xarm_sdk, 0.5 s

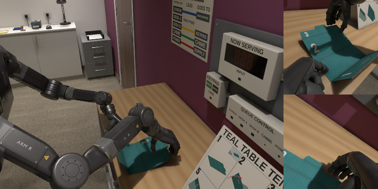R 616 -188 52, -5 8 -100, 99 -10 -6, 56, tips 15 12 124, 21 82 126, 4 83 125, -12 83 122, -27 85 109. L 455 -21 18, -41 -59 -69, -88 47 12, 72, tips 15 12 123, 15 -105 124, 6 -43 74, -10 -40 67, -21 -39 60. Base. Camera 305 -856 695, 29 84 -46, 94 -34 -3
right.set_servo_cartesian([615.6, -188.3, 52.0, -176.5, -4.2, 83.7])
right.set_gripper_position(495)
right.move_thumb(15.0, 11.5, 124.3)
right.move_index(21.0, 82.3, 125.7)
right.move_middle(4.1, 82.6, 125.1)
right.move_ring(-12.4, 83.1, 121.7)
right.move_little(-27.5, 85.2, 109.0)
left.set_servo_cartesian([455.4, -21.1, 18.4, 169.8, -45.3, -110.7])
left.set_gripper_position(635)
left.move_thumb(15.1, 12.3, 123.0)
left.move_index(15.2, -105.4, 123.8)
left.move_middle(6.1, -43.5, 74.3)
left.move_ring(-9.6, -40.0, 66.5)
left.move_little(-20.9, -39.2, 59.8)
base.move(0.0, 0.0, 0.0)

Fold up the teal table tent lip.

right.set_servo_cartesian([601.3, -186.0, 44.2, -176.7, -3.8, 85.5])
right.set_gripper_position(497)
right.move_thumb(15.1, 11.2, 124.3)
right.move_index(21.0, 82.4, 125.8)
right.move_middle(4.1, 81.9, 125.4)
right.move_ring(-12.5, 83.4, 121.7)
left.set_servo_cartesian([454.6, -20.3, 12.5, 167.9, -45.0, -109.2])
left.set_gripper_position(615)
left.move_thumb(15.0, 12.0, 123.1)
left.move_index(10.2, -103.4, 123.7)
left.move_middle(6.1, -43.5, 74.2)
left.move_ring(-9.7, -40.0, 66.0)
left.move_little(-20.7, -39.3, 59.7)
base.move(0.1, 0.0, 0.0)
